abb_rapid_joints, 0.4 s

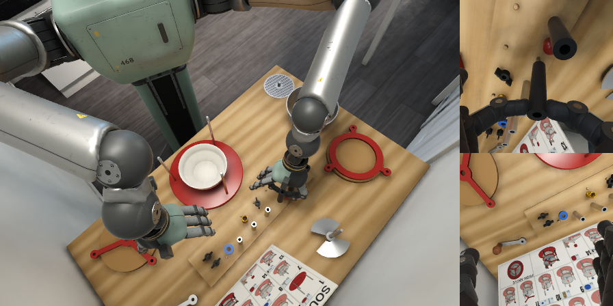R joints 126 8 -124 76 -72 41 63, 604 -78 284, 0 0 -100, 0 100 0, 126, tips 0 -75 145, 23 74 147, 0 74 147, -23 74 147. L joints 107 46 -120 104 -55 5 8, 568 215 103, 17 -20 -97, 76 65 0, 13, tips 0 17 128, 23 -80 144, 0 -14 130, -23 -85 142. Torso joints 778. Base. Camera 745 38 873, -42 10 -90, 37 92 -7
T_ROB_R: MoveAbsJ [125.8,8.5,-123.6,76.0,-72.1,40.7,63.5], vmax, fine, tool0;
T_ROB_R: g_MoveTo 126.1;
T_ROB_R: Set_thumb [0.0,-75.3,145.1];
T_ROB_R: Set_index [23.0,73.6,146.7];
T_ROB_R: Set_middle [0.0,73.6,146.7];
T_ROB_R: Set_ring [-23.0,73.6,146.7];
T_ROB_L: MoveAbsJ [107.1,46.5,-119.6,104.4,-55.4,5.2,8.2], vmax, fine, tool0;
T_ROB_L: g_MoveTo 13.4;
T_ROB_L: Set_thumb [0.0,17.4,128.4];
T_ROB_L: Set_index [23.0,-80.0,144.0];
T_ROB_L: Set_middle [0.0,-13.7,129.6];
T_ROB_L: Set_ring [-23.0,-85.0,142.4];
Set_torso [777.5];
Set_base [0.0,0.0,0.0];

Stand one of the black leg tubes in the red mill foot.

T_ROB_R: MoveAbsJ [125.8,8.6,-123.6,76.2,-72.1,40.6,63.5], vmax, fine, tool0;
T_ROB_L: MoveAbsJ [111.6,46.6,-116.3,107.9,-60.5,7.9,12.3], vmax, fine, tool0;
T_ROB_L: g_MoveTo 0.0;
T_ROB_L: Set_thumb [0.0,11.9,126.1];
T_ROB_L: Set_index [23.0,-78.2,144.6];
T_ROB_L: Set_middle [0.0,-4.9,125.4];
T_ROB_L: Set_ring [-23.0,-82.7,142.8];
